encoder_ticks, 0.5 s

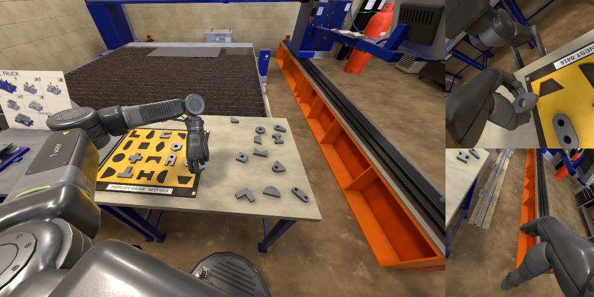R joints 45 114 -37 132 90 -52 33, 332 -400 1062, 0 0 -100, 100 0 0, 96, tips 15 -12 123, 21 106 124, 4 106 125, -13 107 122, -28 104 102. L joints 84 52 -89 94 119 -99 -110, 370 248 928, 0 0 -100, 90 43 0, 33, tips 16 -23 124, 24 -71 125, 6 -71 125, -10 -42 56, -22 -42 51. Torso joints 300. Base. Head 20 45. Camera 84 27 1391, 64 24 -73, 34 -94 -1
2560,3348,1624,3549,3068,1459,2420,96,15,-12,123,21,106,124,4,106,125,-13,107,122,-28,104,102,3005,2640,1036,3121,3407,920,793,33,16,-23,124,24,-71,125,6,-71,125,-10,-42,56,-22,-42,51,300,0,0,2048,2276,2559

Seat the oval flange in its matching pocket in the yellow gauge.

2560,3348,1624,3549,3068,1459,2420,96,15,-12,123,21,106,124,4,106,125,-13,107,122,-28,104,102,2999,2743,1049,3025,3430,957,824,19,16,-38,120,23,-63,123,6,-64,123,-11,-42,56,-21,-41,52,300,0,0,2048,2276,2559
